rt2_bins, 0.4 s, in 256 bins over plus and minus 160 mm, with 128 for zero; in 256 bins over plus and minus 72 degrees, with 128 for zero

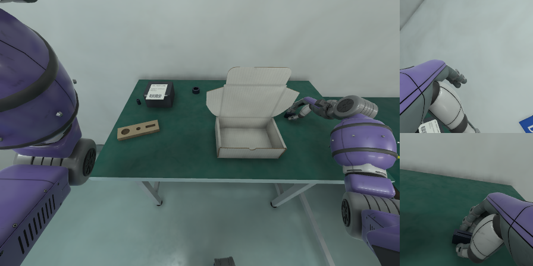R 575 -481 16, 28 32 -91, 88 -46 11, 21, tips 16 30 123, 24 65 125, 6 66 125, -10 42 59. L 525 106 454, 81 -57 -14, -57 -82 9, 96, tips 15 12 123, 23 -106 124, 6 -106 125, -10 -40 66. Base. Camera 177 -12 457, 63 -10 -77, -16 -99 0

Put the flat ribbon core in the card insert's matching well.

0 128 128 130 130 132 132 179 128 126 128 128 128 128 128 128 128 128 127 132 128 128 128 128 128 128 0 128 128 128 128 128 128 128 128 128 128 128 128 128 128 128
